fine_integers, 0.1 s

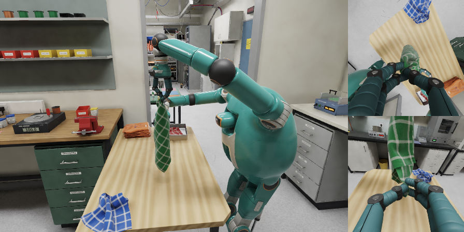R 499 -51 254, 17 91 -37, 98 -11 17, 0, tips 0 -3 141, 12 6 145, -12 6 144. L 491 96 464, 0 0 -100, 79 -61 0, 0, tips 0 1 140, 12 -9 145, -12 1 142. Base. Camera 535 974 668, -10 -94 -32, -99 11 -2
49884,-5136,25421,-15408,-15414,-12176,0,0,-289,14141,1151,577,14475,-1151,559,14435,49126,9646,46354,-28208,-13816,-21,0,0,108,14032,1151,-898,14539,-1152,61,14174,0,0,0

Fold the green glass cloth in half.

49777,-5970,25844,-15972,-15950,-11530,0,0,1823,12756,1151,-1382,13409,-1152,-1323,13441,49026,10045,45654,-29155,-11688,-21,0,0,-1705,12840,1151,1364,13347,-1152,1267,13503,3,9,0
